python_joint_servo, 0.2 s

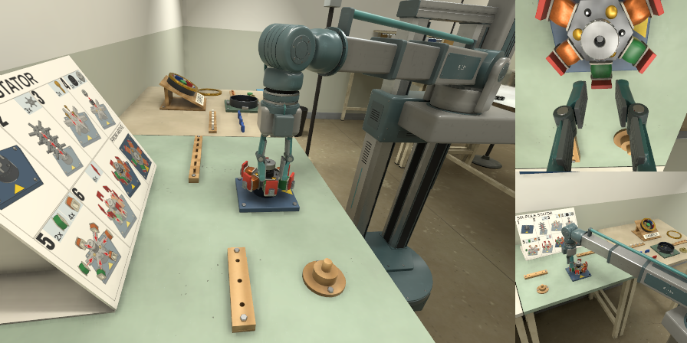R joints 63 93 152 152 0 -93 -63, 398 -680 943, 1 0 -100, 0 100 0, 31. Torso joints 636. Camera 885 -799 1204, -87 16 -47, 14 99 7
arm.servo_j([1.100, 1.629, 0.152, 0.152, 0.007, -1.626, -1.100])
arm.gripper.move(0.031)
torso.move(0.636)

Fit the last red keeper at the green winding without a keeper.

arm.servo_j([1.123, 1.688, 0.149, 0.149, 0.007, -1.685, -1.123])
arm.gripper.move(0.071)
